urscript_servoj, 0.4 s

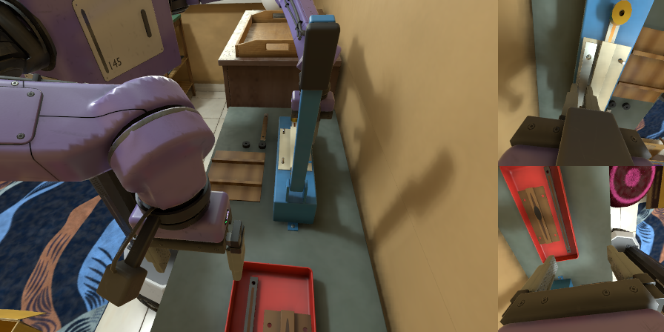R joints 125 64 48 107 -51 -92 -43, 482 -328 196, 0 0 -100, -96 -29 0, 94. L joints 98 29 66 90 -59 -83 9, 526 112 113, 0 0 -100, -96 -29 0, 15. Torso joints 772. Base. Camera 624 -451 524, -32 67 -67, 91 40 -4
servoj([2.1899, 1.1178, 0.8318, 1.8707, -0.8942, -1.5989, -0.7584]) # right
rq_move(0) # right
servoj([1.7157, 0.5105, 1.1438, 1.5754, -1.0230, -1.4449, 0.1499]) # left
rq_move(214) # left
set_torso([0.772])
set_base([0.000, 0.000, 0.0000])

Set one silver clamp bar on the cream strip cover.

servoj([1.7002, 0.5062, 1.1355, 1.5669, -1.0404, -1.4247, 0.1415]) # left
rq_move(229) # left
set_base([0.000, 0.000, -0.0003])
